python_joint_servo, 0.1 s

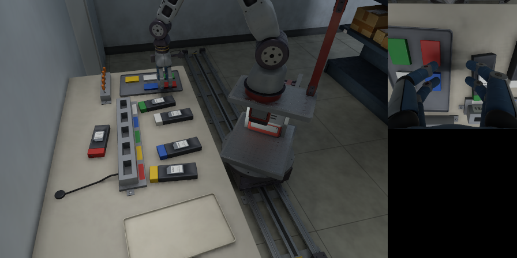R joints 77 27 124 1 29 -117, 393 -434 68, 1 0 -100, 78 63 1, 53, tips 19 -35 147, 18 34 147, -18 34 147, -18 -34 147. Torso joints 389. Base. Camera 1335 142 744, -68 -31 -66, -42 91 0
arm.servo_j([1.341, 0.470, 2.163, 0.014, 0.507, -2.035])
arm.gripper.move(0.053)
arm.move_thumb(0.019, -0.035, 0.147)
arm.move_index(0.018, 0.034, 0.147)
arm.move_middle(-0.018, 0.034, 0.147)
arm.move_ring(-0.018, -0.034, 0.147)
torso.move(0.389)
base.move(0.000, 0.000, 0.000)

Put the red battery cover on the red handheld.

arm.servo_j([1.436, 0.485, 2.165, -0.006, 0.489, -2.052])
arm.gripper.move(0.061)
arm.move_thumb(0.019, -0.038, 0.147)
arm.move_index(0.018, 0.038, 0.147)
arm.move_middle(-0.018, 0.039, 0.147)
arm.move_ring(-0.018, -0.038, 0.147)
